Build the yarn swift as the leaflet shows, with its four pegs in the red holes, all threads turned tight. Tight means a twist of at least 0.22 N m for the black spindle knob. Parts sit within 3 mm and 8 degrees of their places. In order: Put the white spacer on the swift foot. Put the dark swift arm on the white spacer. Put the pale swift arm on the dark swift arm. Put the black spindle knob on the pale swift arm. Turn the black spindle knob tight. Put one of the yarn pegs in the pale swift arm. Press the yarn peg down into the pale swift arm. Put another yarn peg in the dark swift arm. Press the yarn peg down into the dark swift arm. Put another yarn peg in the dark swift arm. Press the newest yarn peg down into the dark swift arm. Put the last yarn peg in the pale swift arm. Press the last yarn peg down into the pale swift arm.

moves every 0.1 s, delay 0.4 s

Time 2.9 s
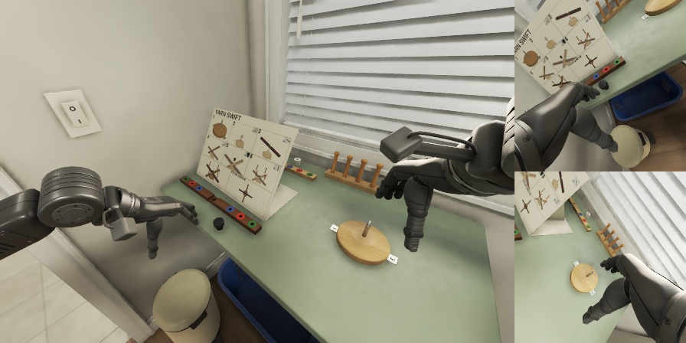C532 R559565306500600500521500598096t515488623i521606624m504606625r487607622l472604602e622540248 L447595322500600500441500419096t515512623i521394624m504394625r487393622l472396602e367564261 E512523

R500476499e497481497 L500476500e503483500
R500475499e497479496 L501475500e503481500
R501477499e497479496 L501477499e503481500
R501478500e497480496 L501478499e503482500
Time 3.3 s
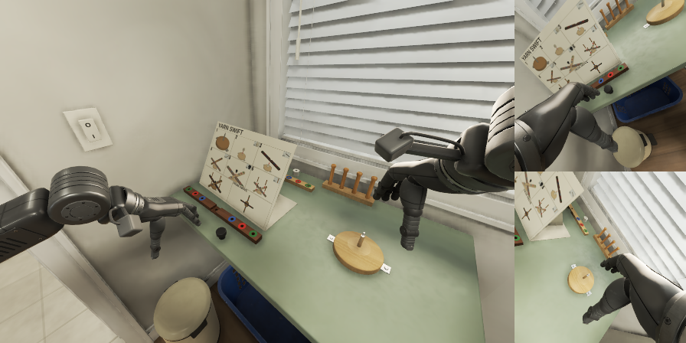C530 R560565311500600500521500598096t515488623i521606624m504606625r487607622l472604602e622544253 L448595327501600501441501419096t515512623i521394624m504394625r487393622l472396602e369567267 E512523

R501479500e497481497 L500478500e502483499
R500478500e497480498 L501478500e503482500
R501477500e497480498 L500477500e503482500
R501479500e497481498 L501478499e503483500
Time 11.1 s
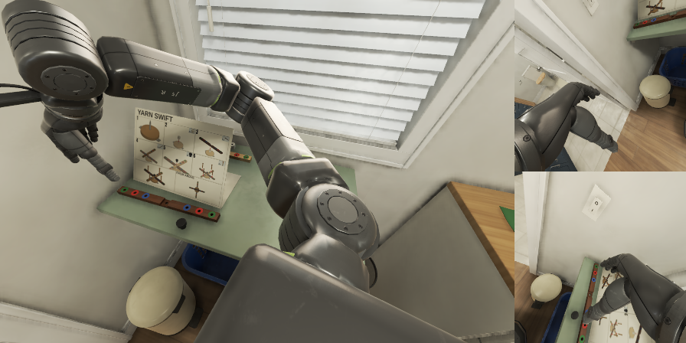C543 R421564316500600500412500547096t515488623i521606624m504606625r487607622l472604602e495546356 L378589208500600500560500420096t515512623i521394624m504394625r487393622l472396602e416567119 E438543

hold
hold
hold
hold
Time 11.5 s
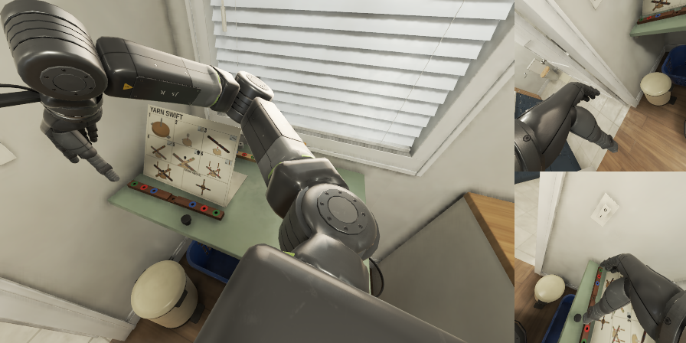C543 R421564316500600500412500547096t515488623i521606624m504606625r487607622l472604602e496546355 L378590208500600500560500420096t515512623i521394624m504394625r487393622l472396602e416567119 E437543

hold
L500499500
hold
hold
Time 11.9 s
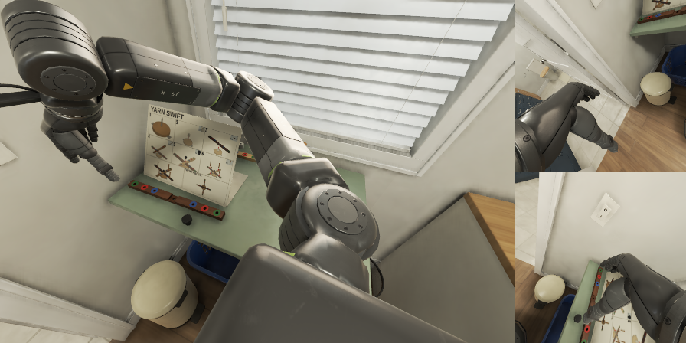C543 R422564316500600500412500547096t515488623i521606624m504606625r487607622l472604602e496546355 L378590208500600500560500420096t515512623i521394624m504394625r487393622l472396602e417567119 E438543

hold
Ri501500500r500495501
Rm501500500r500472499l501485506
Ri502500500m502500500r501440477l505454502
Rr502442452l507437477
Rr505467448l506454454
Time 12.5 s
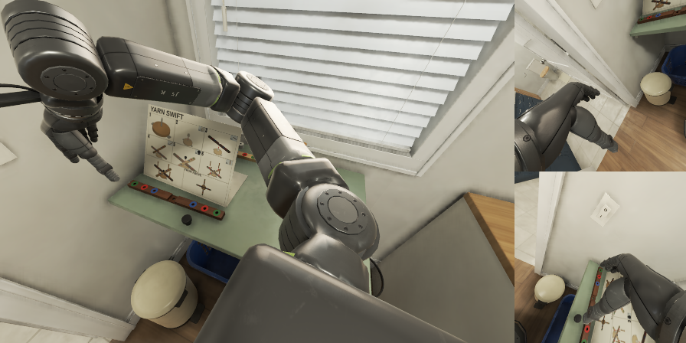C543 R422564316500600500412500547096t515488623i521606624m504606625r487607622l472604602e496546355 L378590208500600500560500420096t515512623i521394624m504394625r487393622l472396602e417567119 E438543

Rr502493468l504483460
Rl501499481
Rr500500497l500501494
R500501501501499501500t500504501i500493501m500496500l501500496
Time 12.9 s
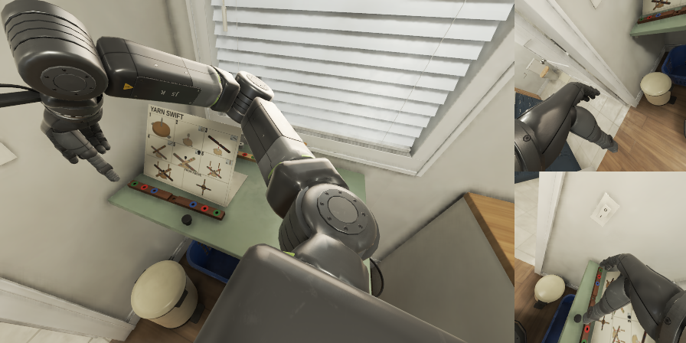C543 R422564316500600500412500547096t515488623i523605624m506606625r490542587l477545593e496546355 L378590208500600500560500420096t515512623i521394624m504394625r487393622l472396602e417567119 E438543

R499507502502497502500t500510501i500487501m500490500
R496515503504494503500t500511501i501486501m500488500
R494524504507490506500t500513500i501489500m500488500
R491531505509487508500t500512500i500496500m500488500
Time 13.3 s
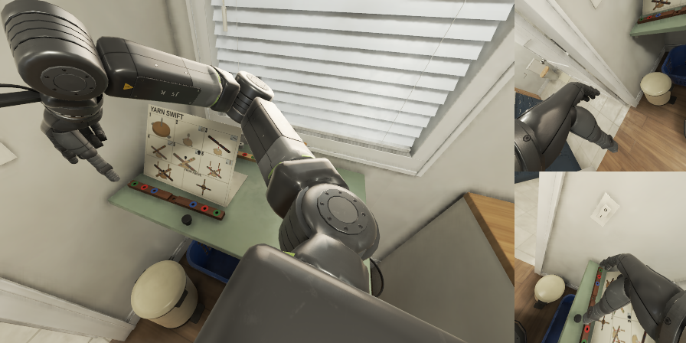C543 R422564316500600500412500547096t515488623i523605624m506606625r490540567l478539562e496546355 L378590208500600500560500420096t515512623i521394624m504394625r487393622l472396602e417567119 E438543

R491536507509485510500t500506500i500496500m500495500
R490538507509484511500t500505500i500496500m501495500
R491539508509484512500t500507500i500497500r500500499l500500499
R496536511509486512500t500501500i500500499m500499500r500501500
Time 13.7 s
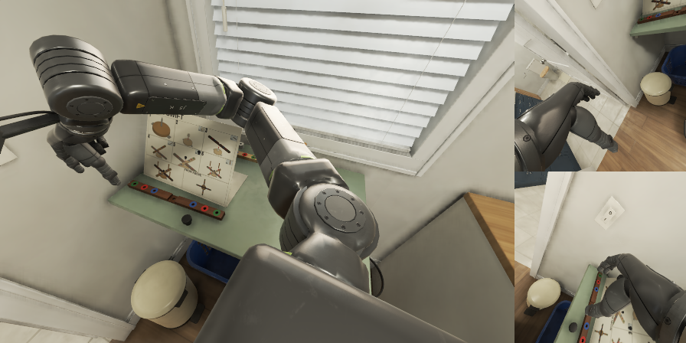C543 R419571317494600507408492537073t515502624i524589626m506592625r490540566l479539560e499550357 L378590208500600500560500420096t515512623i521394624m504394625r487393622l472396602e417567119 E438543

R508532519509488512500t500505500i500497500m500497500
R523523527509491511500t500498500i500499500m500499500
R537510533509495509500t500499500
R546498535508500506500
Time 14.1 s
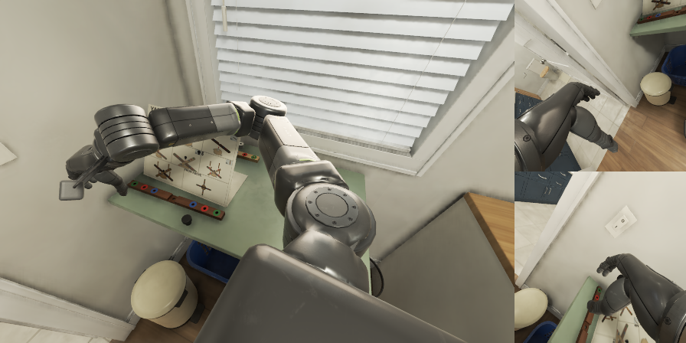C543 R415584320479597516404477518061t515509624i524585626m507586625r490540566l479539560e507560359 L378590208500600500560500420096t515512623i521394624m504394625r487393622l472396602e417567119 E438543

R550492536507502504500
R549490535506503503500
R549490535506504503500
R548490535506504504500
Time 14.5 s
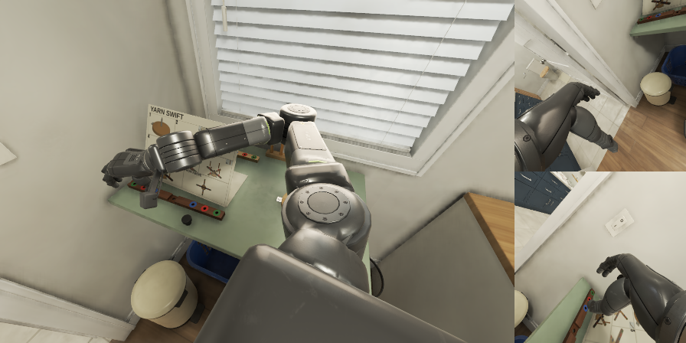C543 R423594331463589525408461501059t515510624i524584625m507584625r490541566l479539559e528565360 L378590208500600500560500420096t515512623i521394624m504394625r487393622l472396602e417567119 E438543

R549491536506504503500
R548491536506503503500e557481459
R549491536507504503500
R548491536507504504500
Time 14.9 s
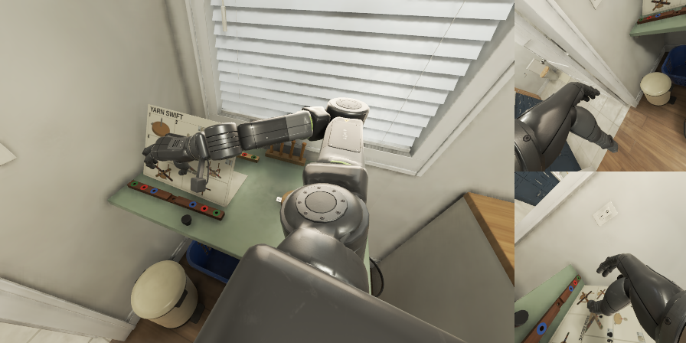C543 R442590345460585535410456502059t515510624i524584625m507585625r490541566l479539559e556558353 L378590208500600500560500420096t515512623i521394624m504394625r487393622l472396602e416567119 E438543

R547491535506504503500
R547491535506504503500
R547491536506504503500
R547492536506504503500
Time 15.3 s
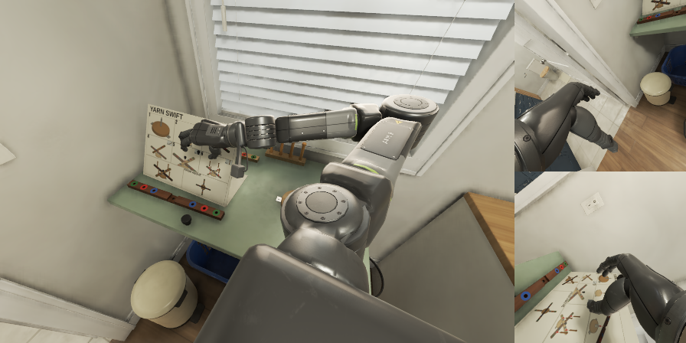C543 R462586359458579544412452502059t515510624i524584625m507585625r490541566l479539559e579549338 L378589208500600500560500420096t515512623i521394624m504394625r487393622l472396602e416567119 E438543

R547492536506504503500
R547491536506504503500
R547491536506504503500
R545493537506505502500
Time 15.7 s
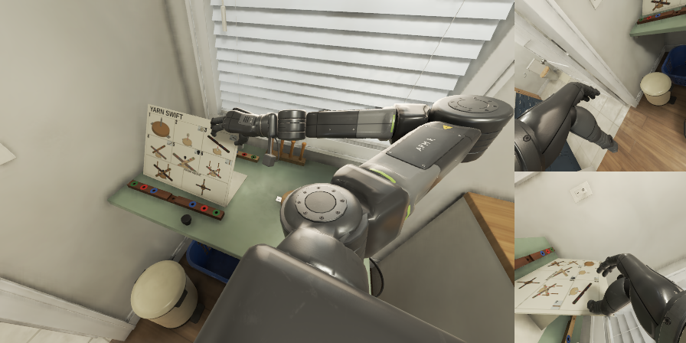C543 R481582373456573553415448502059t515510624i524584625m507585625r490541566l479539559e591543321 L378589208500600500560500420096t515512623i521394624m504394625r487393622l472396602e416567119 E438543

R540499541505506500500
R528509544504508497500
R508523545502510492500
R489534543500511489500
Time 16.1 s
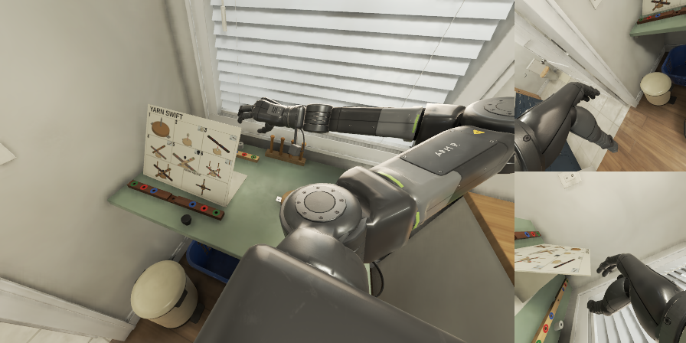C543 R498579386456567560417444502059t515510624i524584625m507585625r490541566l479539559e596539310 L378589208500600500560500420096t515512623i521394624m504394625r487393622l472396602e416567119 E438543

R477539540498511486500
R472541537497511485500
R470541535496511485500
R469541535496511486500
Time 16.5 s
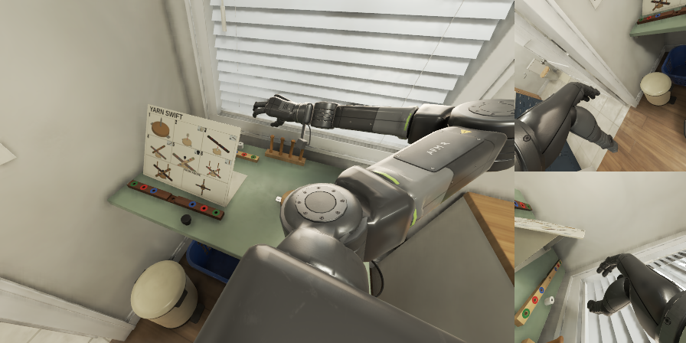C543 R509584405467566568415449509059t515510624i524584625m507585625r490541566l479539559e594541314 L377589208500600500560500420096t515512623i521394624m504394625r487393622l472396602e415567120 E438543

R469541535496511486500
R470542536495511486500
R470542536494511487500
R471543534493510488500
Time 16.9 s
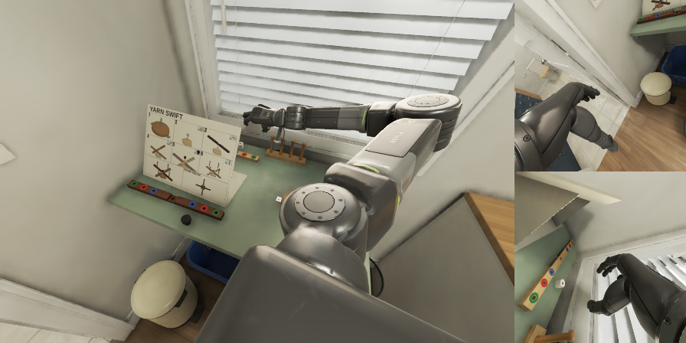C543 R502599418487572568409464522059t515510624i524584625m507585625r490541566l479539559e584546331 L378589208500600500560500420096t515512623i521394624m504394625r487393622l472396602e416567119 E438543

R476543530494509490500
R483540524496507492500
R492530515498504495500
R497519508
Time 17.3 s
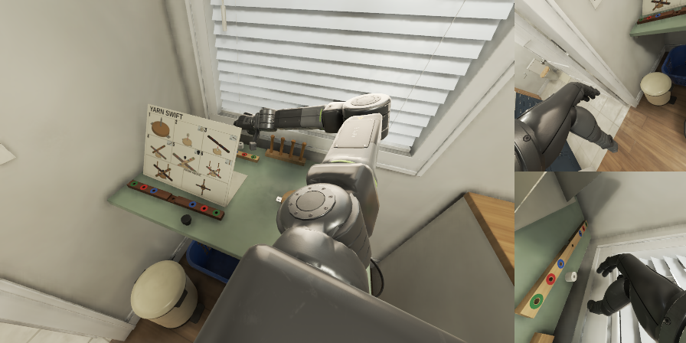C543 R491617434513578562409485538059t515510624i524584625m507585625r490541566l479539559e566553348 L378589208500600500560500420096t515512623i521394624m504394625r487393622l472396602e416567119 E438543

R500509503
R499504500
R500501499
hold
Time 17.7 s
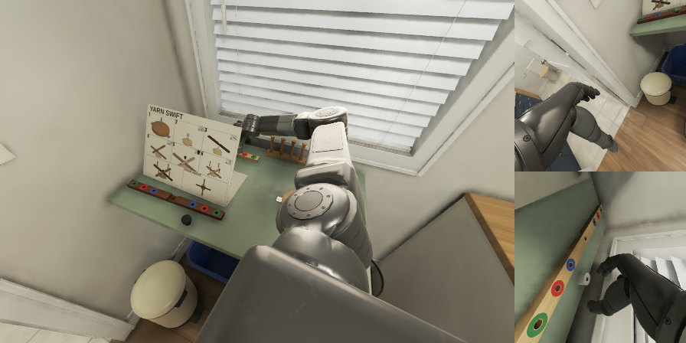C543 R486632442525579556411496546059t515510624i524584625m507585625r490541566l479539559e549564355 L378589208500600500560500420096t515512623i521394624m504394625r487393622l472396602e416567119 E438543

hold
hold
hold
hold
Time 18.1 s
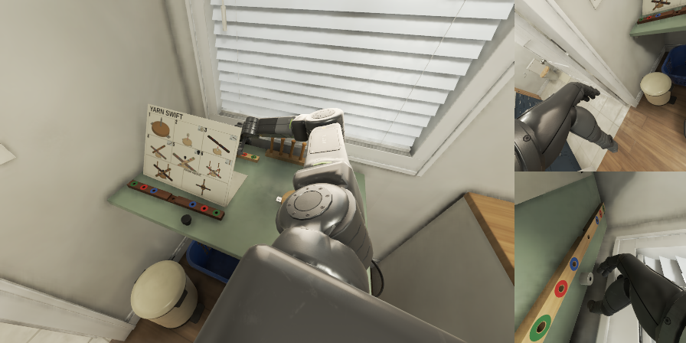C543 R486634443525579556411495546059t515510624i524584625m507585625r490541566l479539559e547566356 L378589208500600500560500420096t515512623i521394624m504394625r487393622l472396602e416567119 E438543

R499497499
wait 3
R498499500501498500500
R495499500502496499500
R492500500504494499500
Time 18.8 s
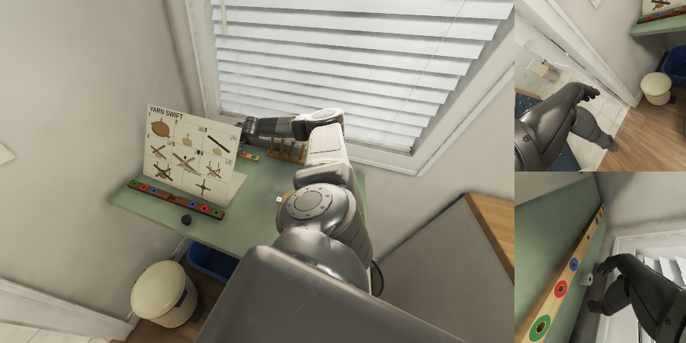C543 R486634443525579556411495546059t515510624i524584625m507585625r490541566l479539559e548565356 L378589208500600500560500420096t515512623i521394624m504394625r487393622l472396602e416567119 E438543

R490500501505492499500
R491499501504493499500
R493499500503495499500
R495499500502497500500
hold
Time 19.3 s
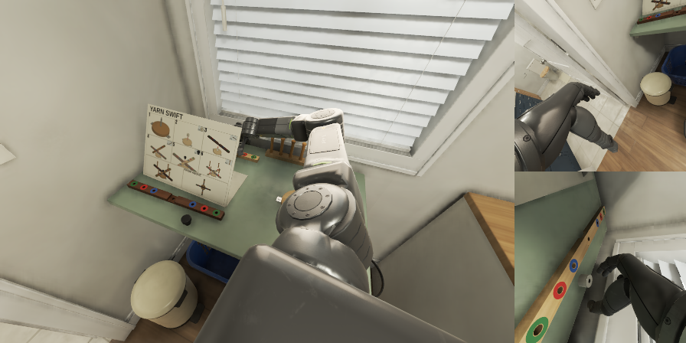C543 R485634443523577559409495542059t515510624i524584625m507585625r490541566l479539559e547566356 L378589208500600500560500420096t515512623i521394624m504394625r487393622l472396602e416567119 E438543

hold
hold
R502514504t500505500i500494500m500494500
R503528509t500511500i500489500m500489500
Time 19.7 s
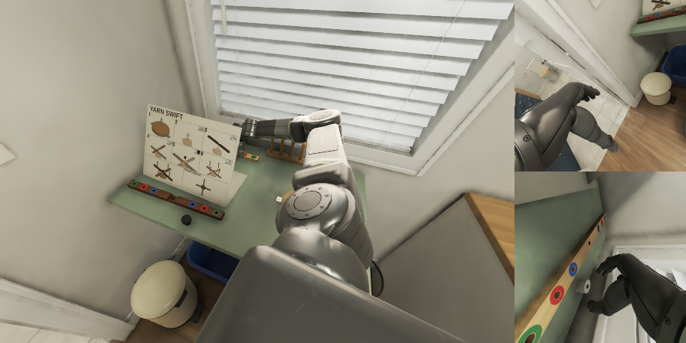C543 R482634444519574564407494535059t515510624i524584625m507585625r490541566l479539559e546567356 L378589208500600500560500420096t515512623i521394624m504394625r487393622l472396602e416567119 E438543

R503529508t500512500i500488500m500488500
R501517505t500511500i500488500m500488500
R501507501t500510500i500489500m500489500
Rt500509500i500495500m500495500
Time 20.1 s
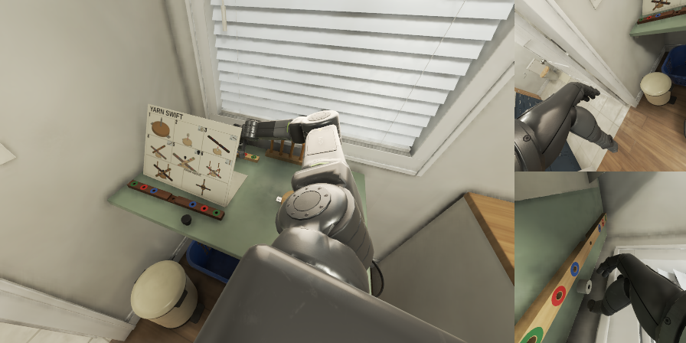C543 R482637445519574564406494534054t515512624i524581625m507581625r490541566l479539559e546567356 L378589208500600500560500420096t515512623i521394624m504394625r487393622l472396602e416567119 E438543

Rt499500500i500495500
Rt501512496i499493498m499493497r500500499
Rt502523492i498487496m499487495r500500497l500500497
Rt503528490i498487495m499486494l501500497
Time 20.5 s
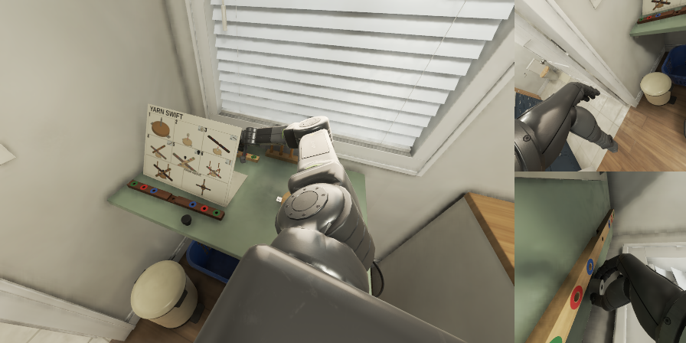C543 R483644447518574564406494534027t515525625i524567626m507567626r490541566l479539559e542572357 L378589208500600500560500420096t515512623i521394624m504394625r487393622l472396602e416567119 E438543

R500498500t503524492m500488495r500500497
R500495499t503525492r500500497l501501498
R499487496l500500498
R499479492r500500497l500500498
